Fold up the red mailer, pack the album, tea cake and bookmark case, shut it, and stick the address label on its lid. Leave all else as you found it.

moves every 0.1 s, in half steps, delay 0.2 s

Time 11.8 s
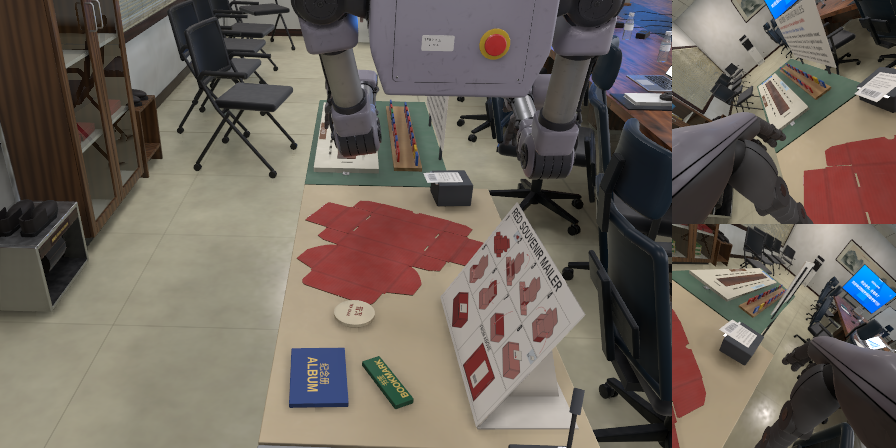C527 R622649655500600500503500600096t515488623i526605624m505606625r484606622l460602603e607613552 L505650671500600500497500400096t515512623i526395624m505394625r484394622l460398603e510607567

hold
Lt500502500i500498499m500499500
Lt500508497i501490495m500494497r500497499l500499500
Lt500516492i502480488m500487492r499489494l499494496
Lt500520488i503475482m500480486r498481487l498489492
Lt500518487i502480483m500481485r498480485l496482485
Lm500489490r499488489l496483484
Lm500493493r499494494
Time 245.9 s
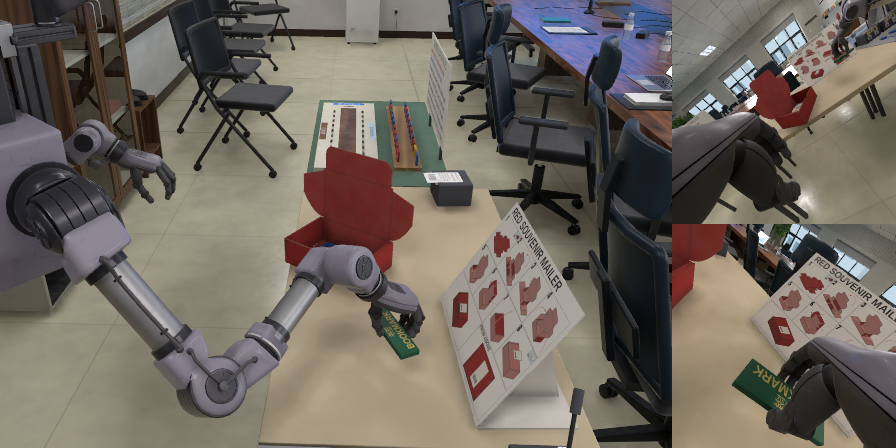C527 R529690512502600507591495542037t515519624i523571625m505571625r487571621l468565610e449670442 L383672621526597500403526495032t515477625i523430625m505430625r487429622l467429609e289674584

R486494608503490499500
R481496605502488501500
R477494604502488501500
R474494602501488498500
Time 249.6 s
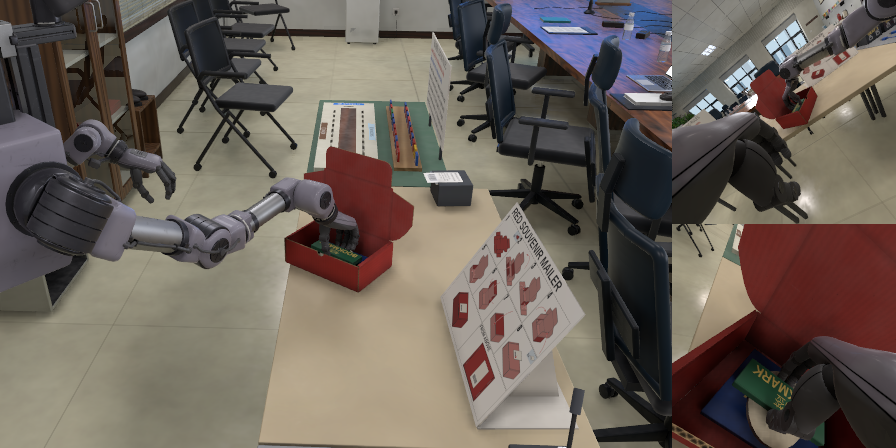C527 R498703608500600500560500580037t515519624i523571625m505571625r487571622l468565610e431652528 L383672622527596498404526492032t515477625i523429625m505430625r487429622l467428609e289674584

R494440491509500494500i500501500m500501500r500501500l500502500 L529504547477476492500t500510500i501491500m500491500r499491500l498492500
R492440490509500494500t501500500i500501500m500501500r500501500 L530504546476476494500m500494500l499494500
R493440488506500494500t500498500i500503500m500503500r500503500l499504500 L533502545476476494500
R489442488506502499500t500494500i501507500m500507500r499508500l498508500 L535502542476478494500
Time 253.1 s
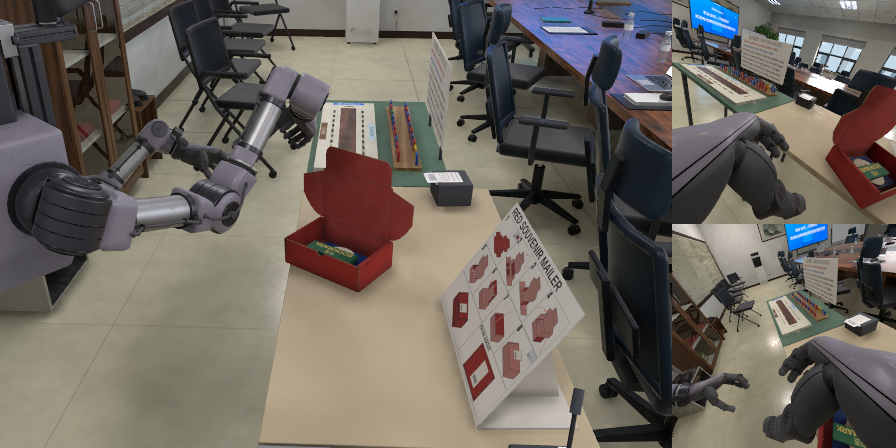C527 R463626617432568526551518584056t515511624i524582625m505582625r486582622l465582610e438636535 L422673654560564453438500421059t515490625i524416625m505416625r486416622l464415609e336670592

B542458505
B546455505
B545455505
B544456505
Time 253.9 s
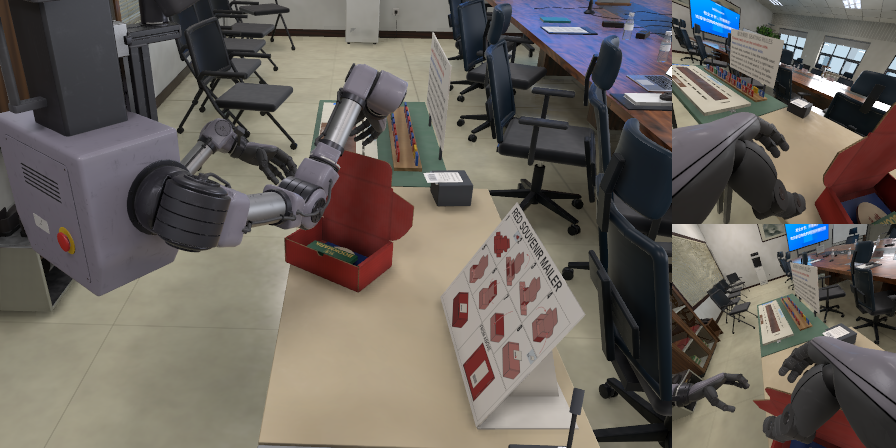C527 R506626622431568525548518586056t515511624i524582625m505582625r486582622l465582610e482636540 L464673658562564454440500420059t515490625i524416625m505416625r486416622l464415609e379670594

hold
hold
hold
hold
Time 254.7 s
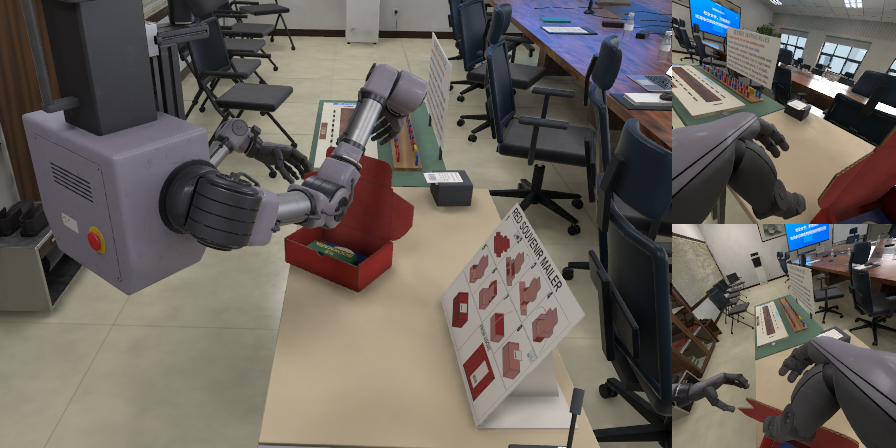C527 R515626624431568524548518586056t515511624i524582625m505582625r486582622l465582610e491636541 L473673659562564455441500419059t515490625i524416625m505416625r486416622l464415609e388670595

hold
R505524492502500497500t500504500i500497500m500497500r500497500l500498500
R510548485505500496500t500506500i500495500m500495500r500495500l501496500
R510562481505500496500t500506500m500495500
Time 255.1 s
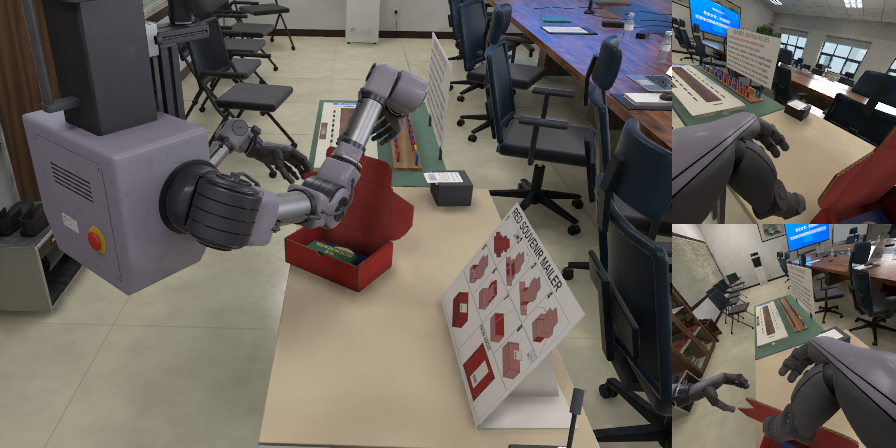C527 R515626624431568524548518586056t515511624i524582625m505582625r486582622l465582610e491636541 L473673659562564455441500419059t515490625i524416625m505416625r486416622l464415609e388670595

R509560482505498496500t500504500i500495500m500495500r500495500l501496500
R507560490t500504500i500495500m500495500r500495500l501496500
R502564497i500495500m500495500r500495500
R500564500t500504500i500495500m500495500r500495500l501496500
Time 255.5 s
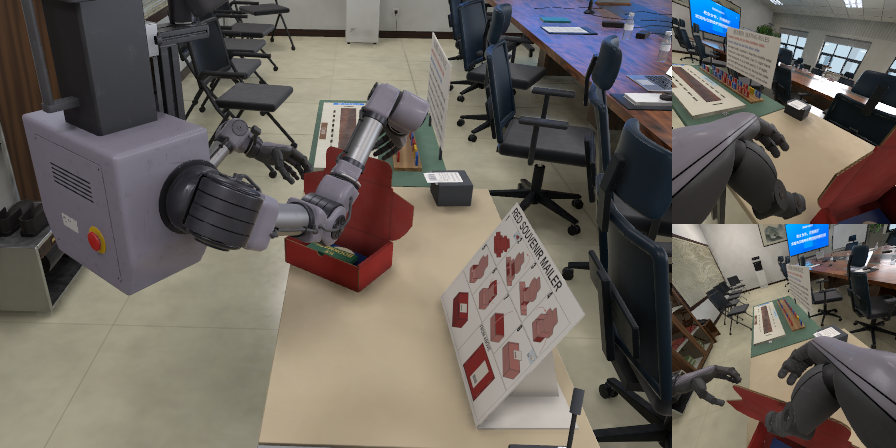C527 R517637620433570526548514587045t515517624i523577625m505577625r487577622l465578610e490645537 L473673659562564455441500419059t515490625i524416625m505416625r486416622l464415609e388670595

R500562500t500504500i500495500m500495500r500495500l501496500
R500536500t500504500i500495500m500495500r500495500l501496500
R499514497t500504500i499495500m500495500r500495500l501496500
Rt500504500i499495500m500495500r500495500l501496500
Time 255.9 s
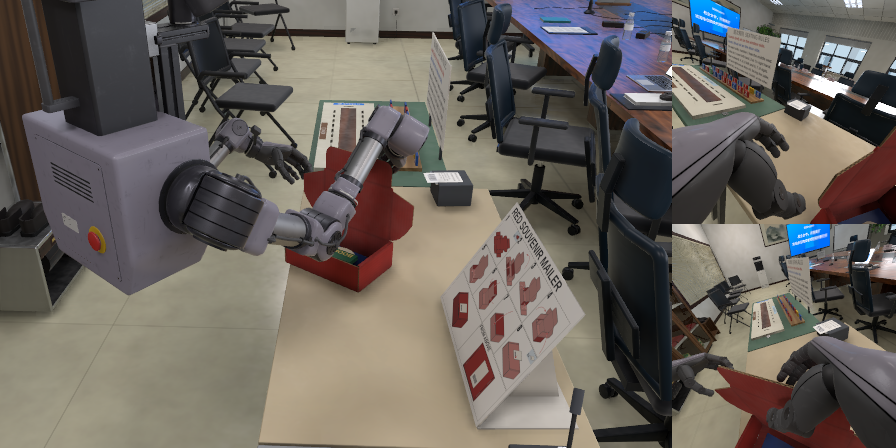C527 R517650620433570526548513587034t515521624i523571625m505570625r487570622l467573610e488652534 L473673659562564455441500419059t515490625i524416625m505416625r486416622l464415609e388670595

R498500499t500504500i499495500m500495500r500495500l501495500
R497500498t500504500i499494500m500495500r500495500l501495500
Rt500504500i499494500m500495500r500495500l501494500 L503500502
R499500497t500505500i499494500m500495500r500495500l501494500 L523498513
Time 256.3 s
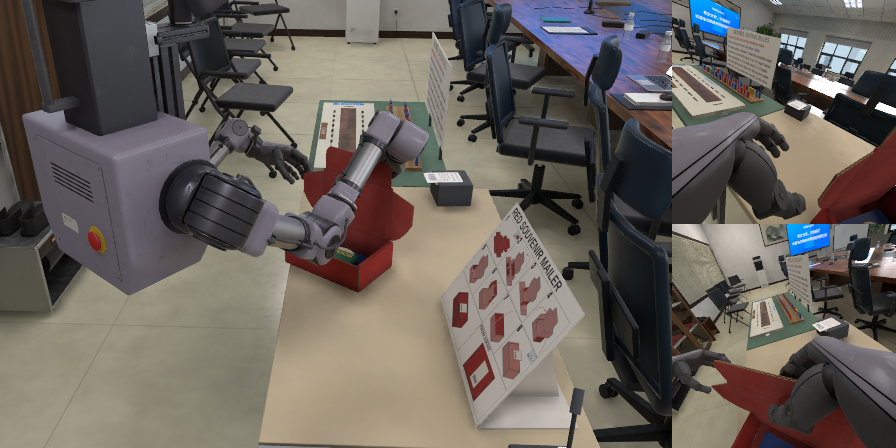C527 R517652620433570526548513587023t515526624i522564626m505564625r488564622l468568610e487653533 L473673659562564455441500419059t515490625i524416625m505416625r486416622l464415609e388670595

R499498497501500498500t500505500i499494500m500495500r500495500l501494500 L543496521
Rt500505500i499494500m500495500r500495500l501494500 L557496516
R498500499t500505500i499493500m500495500r500495500l501494500 L558500500
R498510496t500505500m500495500r500495500l501494500 L549504480
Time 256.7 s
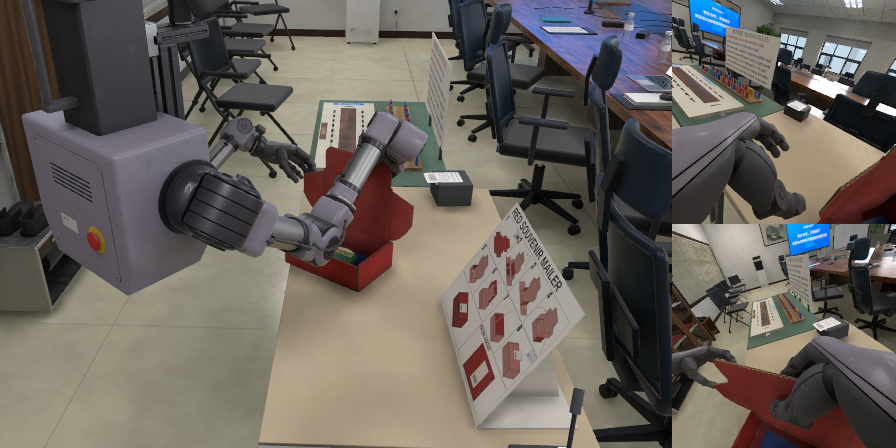C527 R517652619433570527548513587011t515532624i521557626m505557625r488558622l469560610e487653533 L477672661562564454441500420059t515490625i524416625m505416625r486416622l464415609e393668596

R499518497t500505500m500496500r500496500 L537506465
R500522500t500502499i500497499m500499499r500497500l501496499 L510506459
R500520500t501516494i499490496m500496498r500495500l501495499 L485504457
R498518499t503531485i499482491m500493495 L472502455
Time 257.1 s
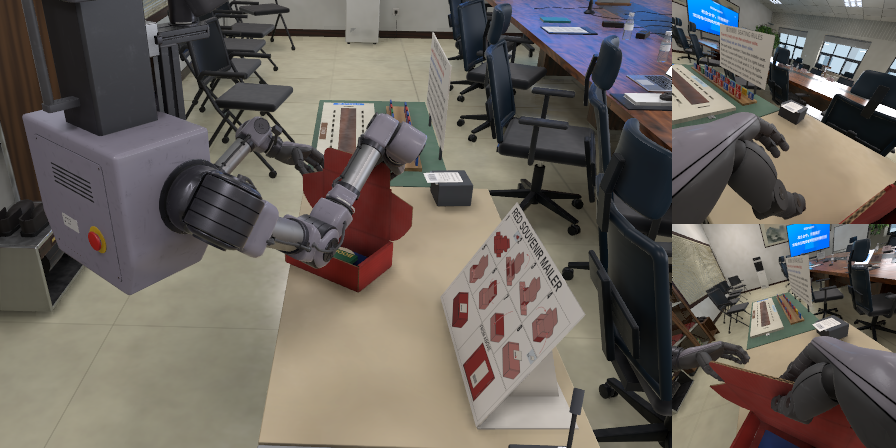C527 R517653619434570527548512587001t516536625i521552626m505552626r489552622l471553610e486654532 L487673658562564454441500420059t515490625i524416625m505416625r486416622l464415609e402666593

Rt505539478i498477488m500490494r501494497 L474502456
Rm500491495r501493496 L481502452
L491502451t500503500
Rm500492496r500494497l500498499 L507502449t500504500
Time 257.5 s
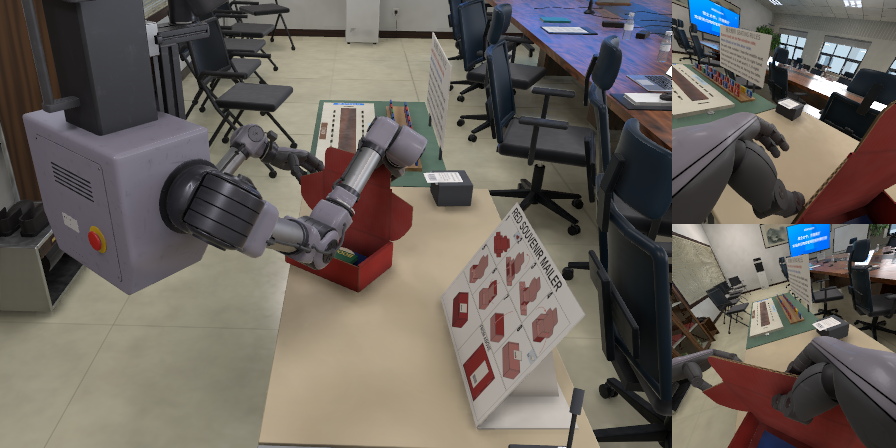C527 R517655619434570527548512587000t516538624i521550625m505550624r489549622l472549609e486655532 L484673650562564455441500419057t515488625i524416625m505416625r486416622l464415609e398673587

R498510496499502502500 L521502454
L532502459t501505500
L540502464t502505500
L545502475t503504500
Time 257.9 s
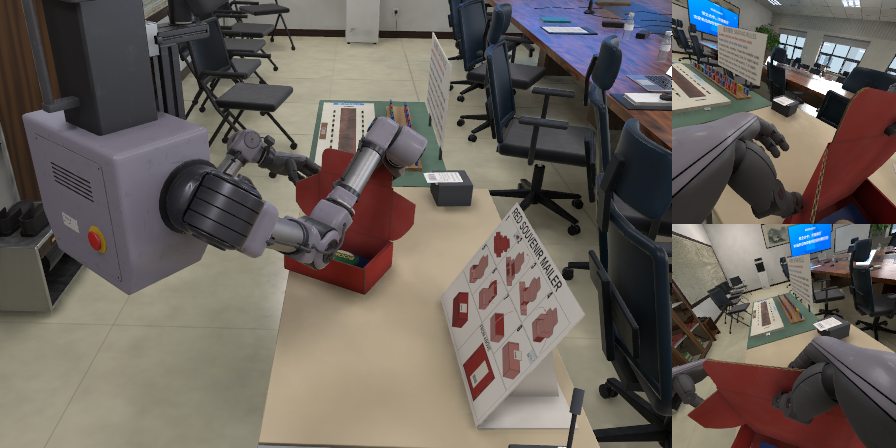C527 R517655619434570527547511587000t516538624i521549625m505550624r489550622l471550609e486655532 L484673640562565455441500419057t513488624i524416625m505416625r486416622l464415609e399677579

L550502482
L552502494t504501500
L554504502t505499500
L549504516t504496500
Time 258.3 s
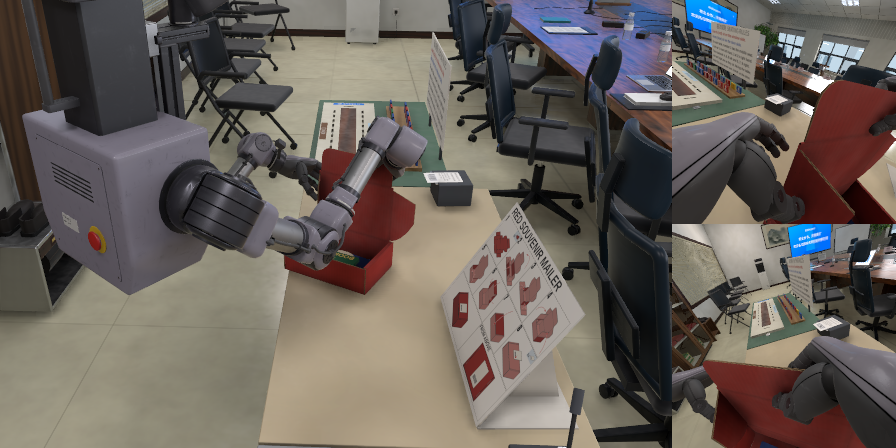C527 R517655619434570527547511587000t516538624i521550625m505550624r489550622l471550609e486655532 L492674636561564454440500420063t513494624i524416625m505416625r486416622l464415609e407676575

L541506525t504494500
L524504518t502493501
Rt504537479m500492496l499500500 L507502504t502491501
L487500487t502490501
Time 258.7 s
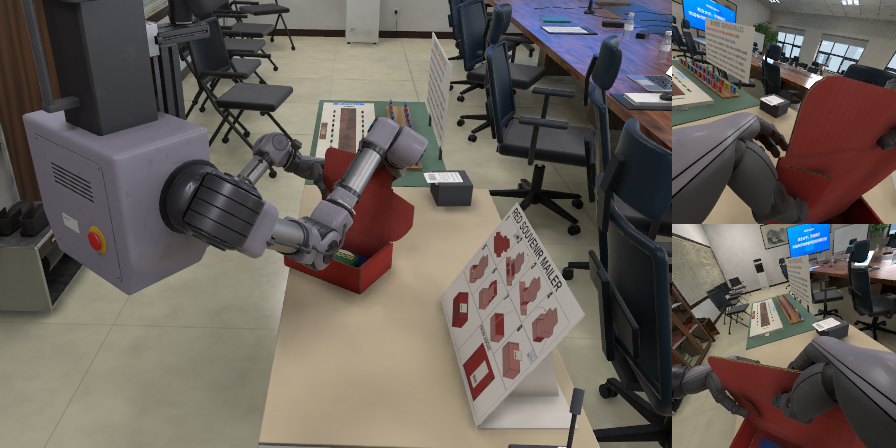C527 R517655619434570528548511587000t516539624i521551626m505550624r489549622l472548608e486655532 L502674638561564454440500420066t516497624i524416625m505416625r486416622l464415609e414671577

L473498475t502489500
L457496479t501491500
L444494490
L437492504
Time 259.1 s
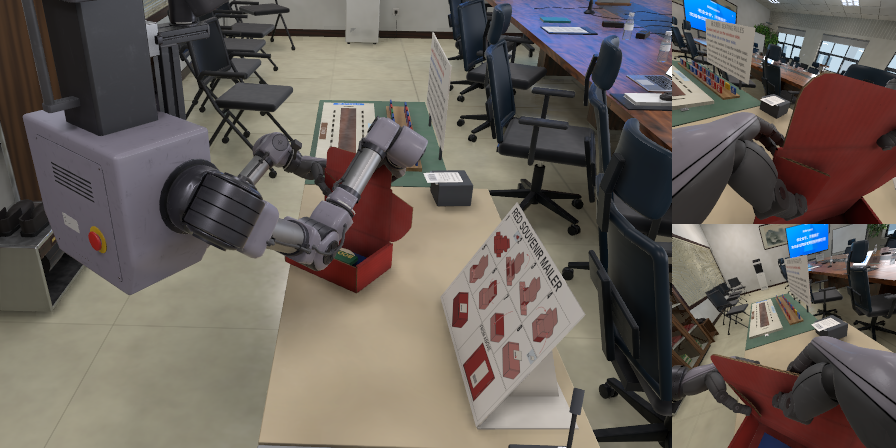C527 R517655619434570528549511587000t516539624i521551626m505550624r489549622l472548608e486655532 L500674636562564454441500420059t517490625i524416625m505416625r486416622l464415609e413672575

R494508498 L435486515t499498500
R494494498 L434478528t499501500
R496482499 L430470540t498504500
R496480502 L433466547t499505500
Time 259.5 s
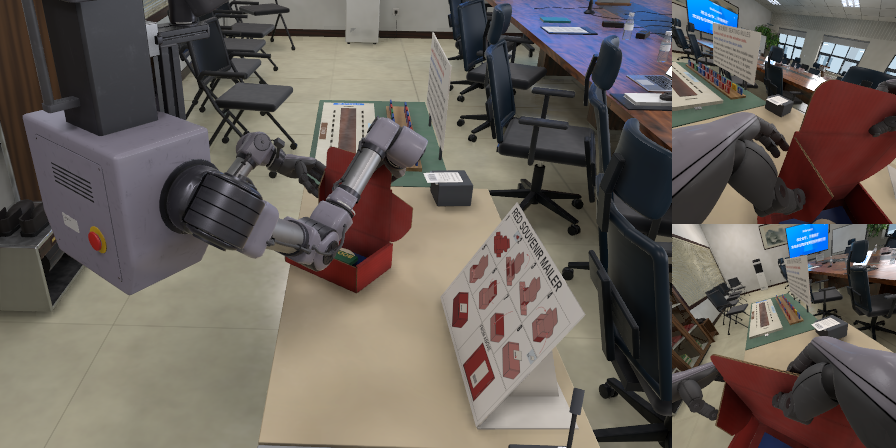C527 R517655619434570528549511587000t516539624i521551626m505550624r489549622l472548608e486655532 L489672637562564455441500419054t517485625i524416625m505416625r486416622l464415609e404677576

Ri498477488r501493496 L440464547
L462478528
hold
hold
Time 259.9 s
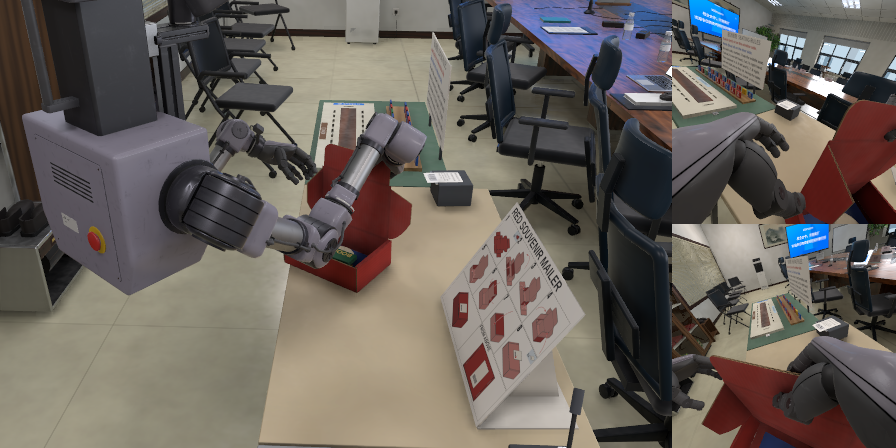C527 R516652619434570528548512587000t515539624i521550626m505550625r489549622l472548608e486654533 L475666645562564455441500419059t515490625i524416625m505416625r486416622l464415609e391675587

L503502499
hold
hold
R500506500
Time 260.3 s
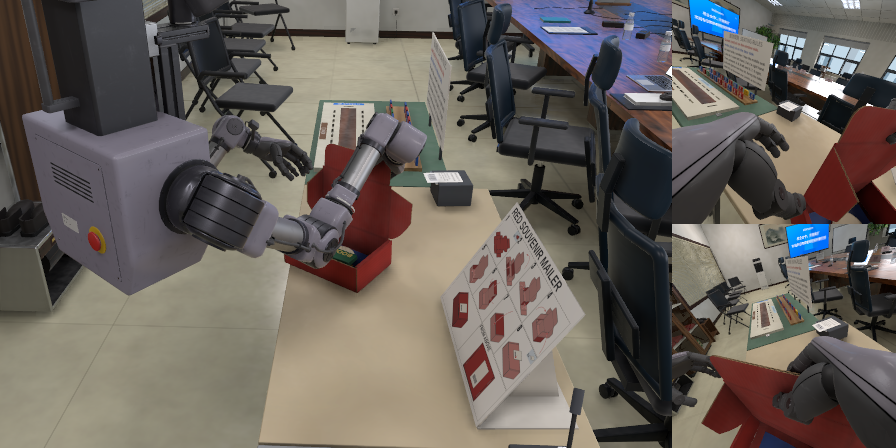C527 R516652619434570527548512587000t515539624i521551626m505550625r489549621l472548608e486654533 L473665646562564455441500419059t515490624i524416625m505416625r486416622l464415609e389675589

R500514500
R500512500
hold
hold
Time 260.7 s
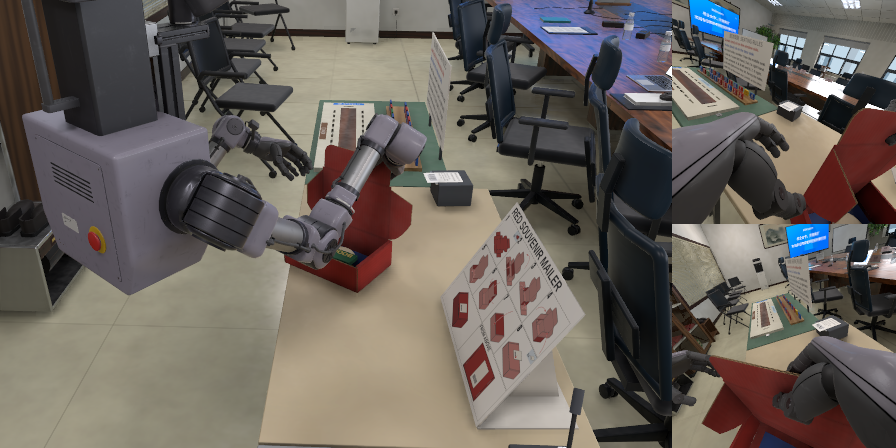C527 R516653619434570528548512587000t515539624i521550625m505550625r489549621l472548608e486655532 L473665647562564455441500419059t515490624i524416625m505416625r486416622l464415609e389675589

Rt503529487i499482492m500495498r500495498 L513460499t500498500i500502500m500502500r500502500l500502500
R501494498t501510496i499494497m500498499r500498499 L527420496499500502500t500495500i500505500m500505500r500505500l501505500
R504466498t500499500i500501500m500500499r500501500 L542398491498502503500m500505500l501505500
R507432497m500501500l500501500 L549406487497502505500t500496500i500505500m500505500r500505500l501505500
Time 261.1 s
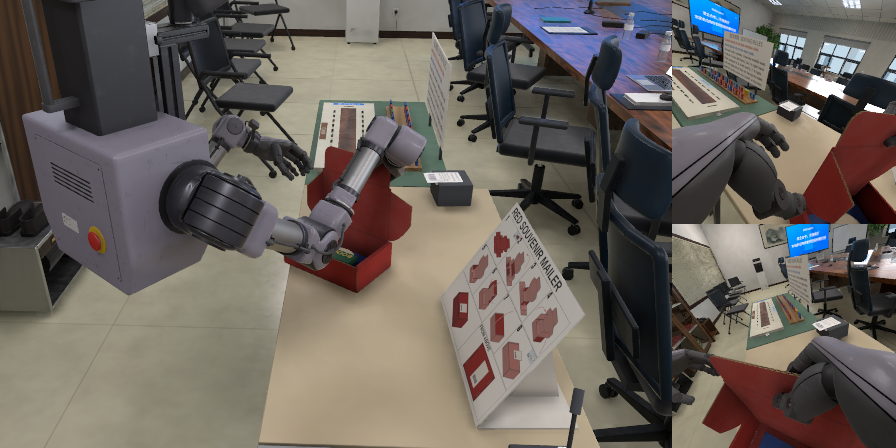C527 R516654619434570528548512587000t515538624i521551626m505551625r489550622l472548608e486655532 L474663646562564454441500419058t515490624i524416625m505416625r486416622l464416609e390674590

R507414497i500501500m500501500r500501500l500502500 L555412481497504505500t500497500i500502500m500501500
R513418494t500501499i500501500m500501500r500501500 L561416476497504505500t501484498i499508499m500504499
R541448477502500501500t500498500i500503500m500503500r500503499l499504500 L567428467497506505500t500499500i500501500m500501500
R573480457t500494500i501508500m500508500r499508500l498508500 L573438457498508506500t499502500
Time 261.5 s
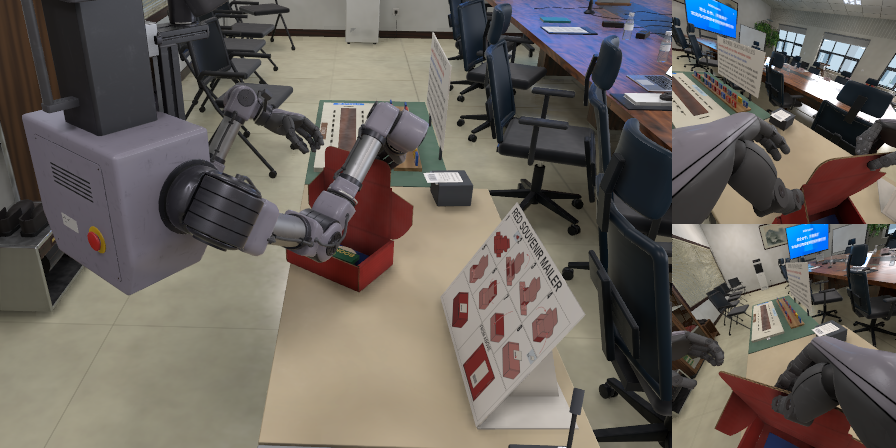C527 R517643618434570528549512587002t515536624i521552626m505552625r489551622l471549608e489650534 L483642644559565452440496420048t515485625i523422625m505422626r486422622l465422609e407664593

R590510447504502501500t500491500i501512500m500511500r499508499l498511501 L578462446497508508500
R589524448506502502500t500490501i501513500m500512501r499509500l497514501 L578484439498510511500
R587538452508504503500t500489501i501512500m500512501r499510500 L571516436500510512500t500501500
R583546454509506501500t500489500i501511500m500511500r499511501l497512500 L557540442501510510500
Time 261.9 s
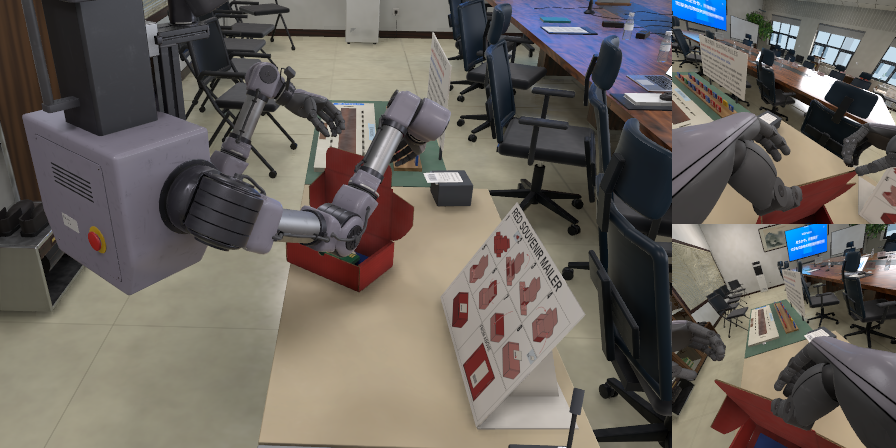C527 R530637611434569529549511587014t515531624i522560626m505560625r488558621l470557609e500647529 L498630635554566448436492424044t515482624i523423625m505423625r487423622l466423609e424652590

R573560457509506501500t500489500i501510500m500511500r499512501l497512500 L532536461
R564572461507508500500t500489500i501510500m500511500r499512500l497514500
R555582467507510500500t500490500i501510500m500510500r499513500l498511500
R545590472507510500500t500494500l499507500
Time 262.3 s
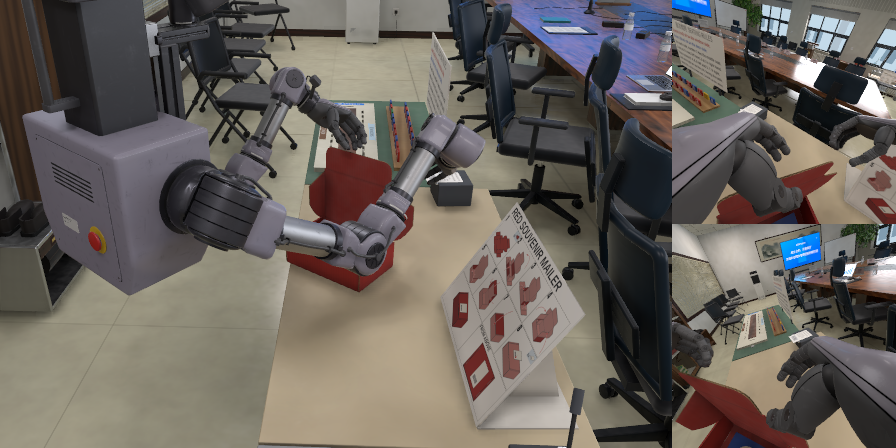C527 R547646602434567535551506586042t515518624i523575626m505574625r487571622l466573609e510650517 L510635623546569444432487428044t515483624i523423625m505423625r487423622l466423609e434649580

R528600480507510500500t500498500
R511594490506510499500r500502500
R501562498
R499524502
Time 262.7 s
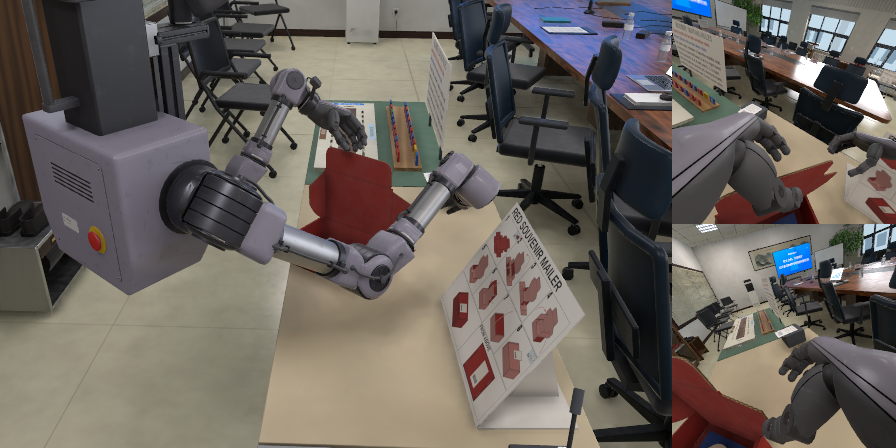C527 R556664596437565542557502582061t515509625i524584626m505584625r486584622l464585609e512657507 L509635623546569445432487428044t515483624i523423625m505423625r487423622l466423609e434650580

hold
hold
R500500500
hold
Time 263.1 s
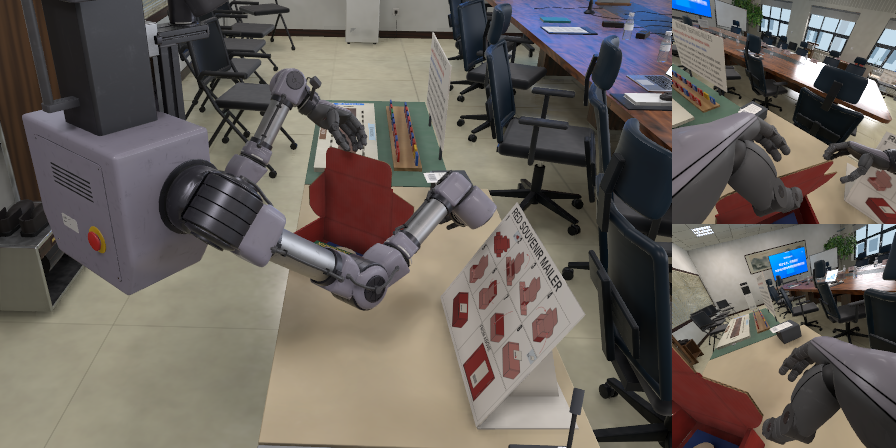C527 R557672596438564545559501581061t515509625i524584626m505584625r486584622l464585609e510661505 L509635624546569445432488428044t515483624i523423625m505423625r487423622l466423609e434650580

hold
hold
hold
L497520508t500498500i500501500m500502500r500502500l500501500
L496538514499500502500t500495500i500505500m500505500r500505500l501505500
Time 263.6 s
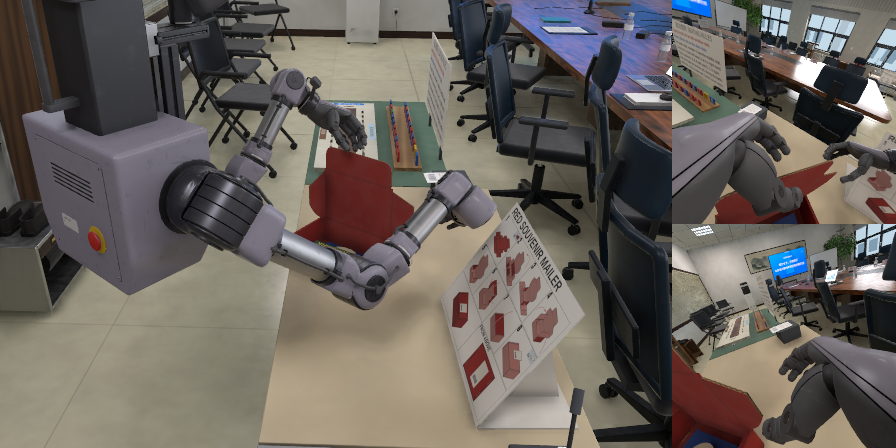C527 R557672596438564545559501581061t515509625i524584626m505584625r486584622l464585609e510661505 L509635624546569445432488428044t515483624i523423625m505423625r487423622l466423609e434650580

L495550511m500505500r500506500
L497552505t500496500i500505500m500505500r500506500l501505500
L498556499t500496500i500505500m500505500r501506500l501505500
L499550497t500496500i500505500m500505500r501506500l501505500
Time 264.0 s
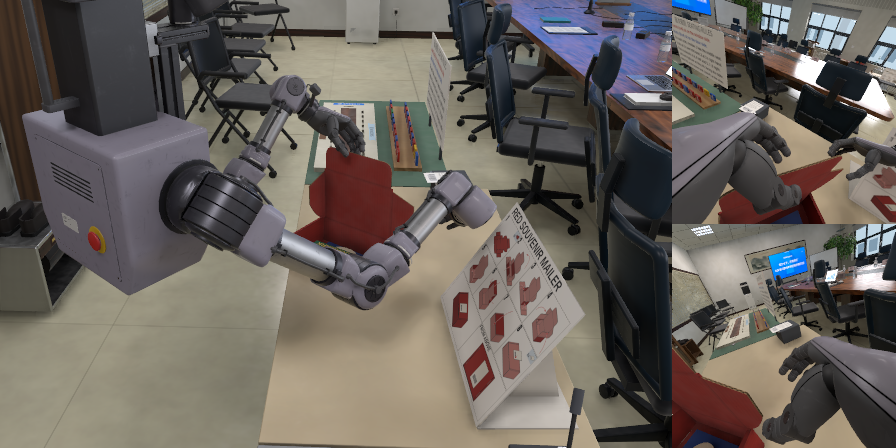C527 R557672596438564545559501581061t515509625i524584626m505584625r486584622l464585609e510661505 L509641626545570444432487428037t515479624i523427625m505427625r487427622l466427609e432652580

L500530500t500496500i500505500m500505500r501506500l501505500
R500500500 Lt500496500i500505500m500505500r501506500l501505500
Lt500496500i500505500m500506500r501506500l501505500
L500500500t500496500i500505500m500506500r501506500l501505500
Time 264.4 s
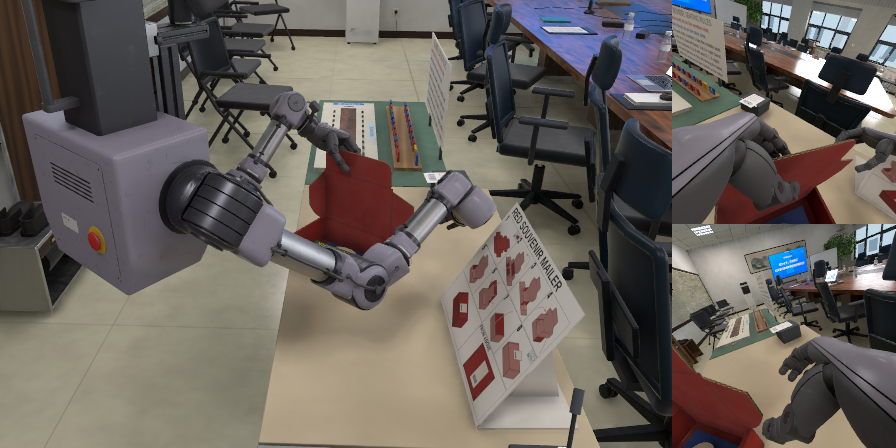C527 R557672596438564545559501581061t515509625i524584626m505584625r486584622l464585609e510661505 L508651625545569444432487428026t515475624i522433625m505433626r488435622l468432609e429657577

Lt500495500i500505500m500506500r501506499l501505500
R502500504 Lt500495500i500505500m500506500r501506499l501505500
R511500524 L500500500501500498500t500495500i500505500m500506500r501506500l501505500
R521500545 Lt500495500i500505500m500506500l501506500
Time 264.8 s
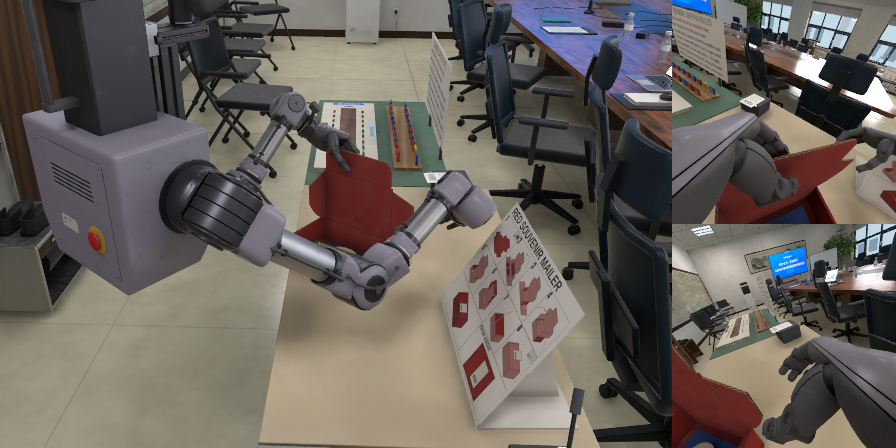C527 R557672596438564545559501581061t515509625i524584626m505584625r486584622l464585609e510661505 L508651626545570444432487428015t515470624i522439625m505441626r488442622l469439609e429657577

R518500557 Lt500495500i499505500m500505500r500503500l501506500
R502500556 L502500501t500495500i499506500
R476504544 L500508500t501493498i500504499m500503499r500503500l501504500
R457506529501502498500 L498514499t503478491i499510495m500507496r500505500l501504500
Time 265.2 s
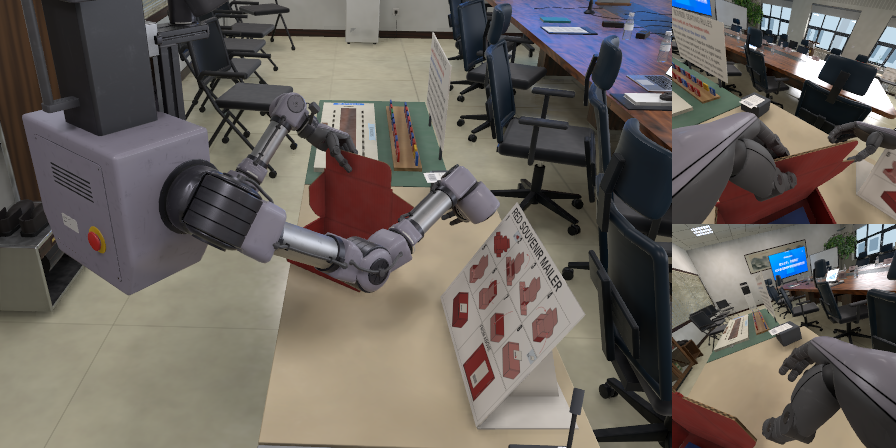C527 R560672603438564545559501581061t515509625i524584626m505584625r486584622l464585609e512653512 L509651626546570445432488428003t515464625i521445626m505447626r489448622l470446610e429657577

R454508501 L499520497t505465481i499516490m500511493r500506497
R459506475 L498522496t505462478i499518490m500512493r501508496
R464504460 L498522496i498520490
R465502458 Lm500512494r500505498
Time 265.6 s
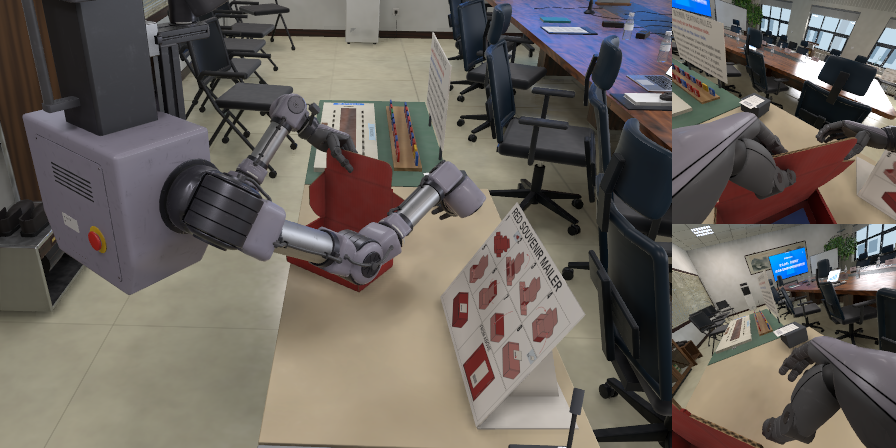C527 R553673610438564545559500581061t515509625i524584626m505584625r486584622l464585609e507655516 L509652626546569445432488428000t516461624i521449624m505449625r489450622l471451610e429658577

R461502465
R455502473
R449502486t500494500
R450502500t500492500
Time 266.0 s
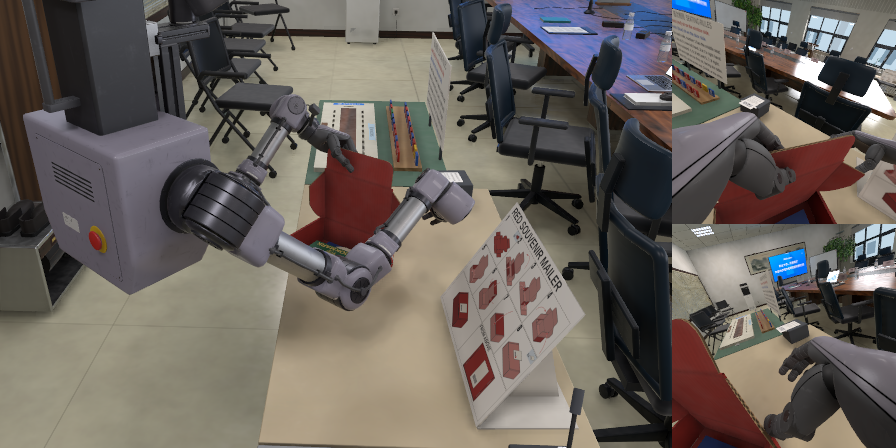C527 R546673603439565546560500580056t515514625i524584626m505584625r486584622l464585609e502666509 L509652626547569445432489428000t516460623i521448625m505449625r489451621l472451610e428658577

R450502515
R455502525t501493500
R461502534t502495500
R468502541
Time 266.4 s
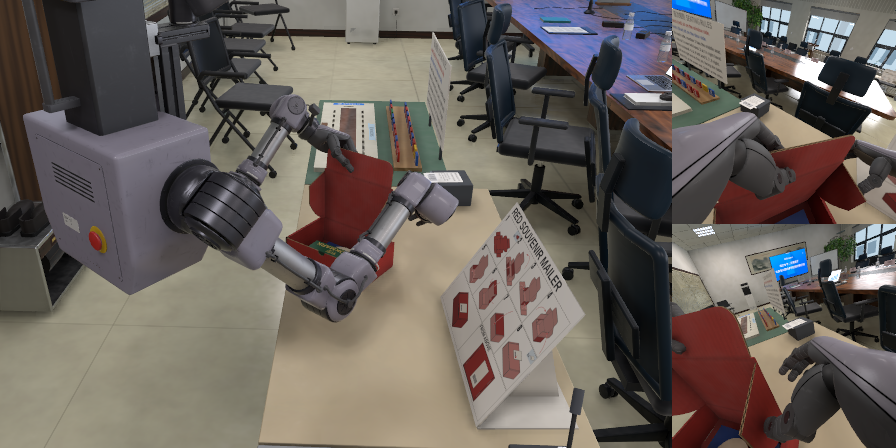C527 R537673602439565546560500580059t514510624i524584626m505584625r486584622l464585609e494671509 L509652626547569445432489428000t516460623i521448625m505449625r489451621l472451610e428658577

R478502545
R487504549t502500500
R499506549500500500500
R508508543t502503500
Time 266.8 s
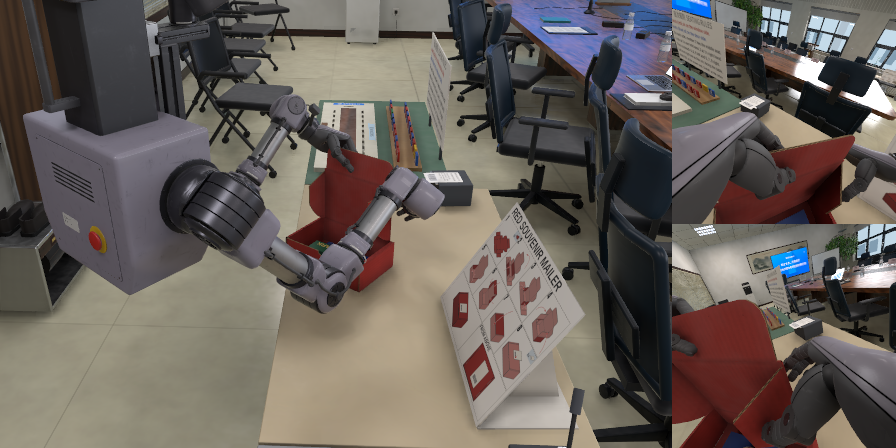C527 R531674610438564545559500581064t514505624i524584626m505584625r486584622l464585609e490669515 L509652626547569445432489428000t516460623i521448625m505449625r489451622l472451610e429658577

R506504528t502505500
R500502507t501506500
R489500483t501508500
R484498466t501509500
